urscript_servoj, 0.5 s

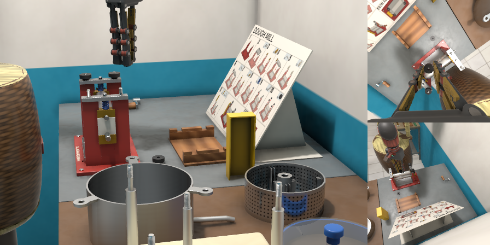R joints 5 -11 35 116 1 40 -142, 412 -28 249, -1 1 -100, -69 -72 0, 27. Torso joints 262. Camera 126 -1412 523, 28 91 -30, 95 -30 -1
servoj([0.0842, -0.1937, 0.6165, 2.0290, 0.0175, 0.6949, -2.4757])
rq_move(203)
set_torso([0.262])

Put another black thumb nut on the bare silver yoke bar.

servoj([0.3000, -0.2114, 0.6370, 2.0683, -0.0103, 0.6572, -2.8413])
rq_move(220)
